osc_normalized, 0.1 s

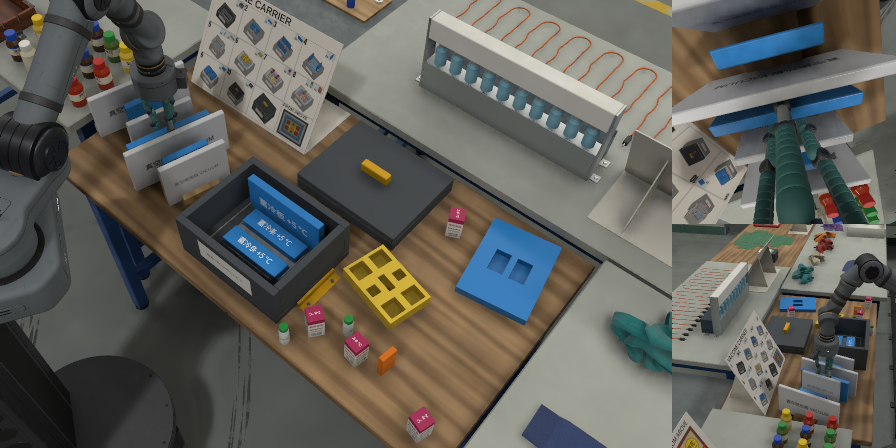R 399 418 103, 0 0 -100, -71 -71 0, 31. Base. Camera 376 -831 1345, 21 55 -81, 94 -33 2

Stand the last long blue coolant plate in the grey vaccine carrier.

[0.000, -0.001, 0.062, 0.000, 0.000, 0.000, 0.64, 0.000, 0.000, 0.000]
